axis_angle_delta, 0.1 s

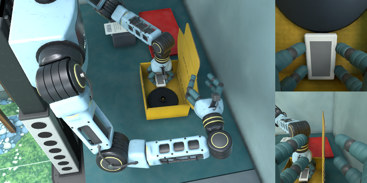R 474 -163 294, 4 100 0, 100 -4 0, 37, tips 19 -26 131, 19 26 131, -19 26 131, -19 -26 131. L 401 59 33, 1 0 -100, -100 5 -1, 37, tips 19 26 131, 19 -27 131, -19 -27 131, -19 26 131. Base. Camera 195 -658 1022, 8 55 -83, 99 -16 -1

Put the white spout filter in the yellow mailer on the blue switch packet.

right position: 0.0 0.0 0.0; gripper: 3.7; thumb: 0.0 0.0 0.0; index: 0.0 0.0 0.0; middle: 0.0 0.0 0.0; ring: 0.0 0.0 0.0
left position: 0.0 0.0 0.0; rotation: 0.96 0.20 -0.19 0.1; gripper: 4.4; thumb: 0.0 0.4 0.0; index: 0.0 -0.4 0.0; middle: 0.0 -0.4 0.0; ring: 0.0 0.4 0.0
base: 0.0 0.0 0.0
